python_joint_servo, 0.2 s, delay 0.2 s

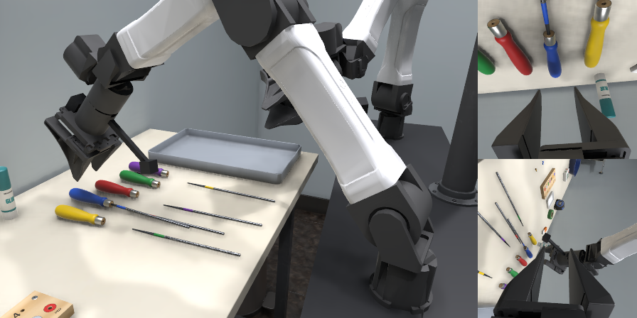R joints 56 -2 147 -40 93 87, 279 80 990, 59 76 -27, 11 25 96, 34. L joints 15 41 79 19 97 9, 604 166 872, 65 -6 -76, 8 100 -1, 46. Camera 128 702 1176, 29 -88 -39, -95 -32 1
right.servo_j([0.971, -0.038, 2.568, -0.690, 1.631, 1.523])
right.gripper.move(0.034)
left.servo_j([0.266, 0.718, 1.384, 0.336, 1.688, 0.150])
left.gripper.move(0.046)

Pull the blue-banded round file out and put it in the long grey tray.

left.servo_j([0.267, 0.825, 1.287, 0.341, 1.695, 0.148])
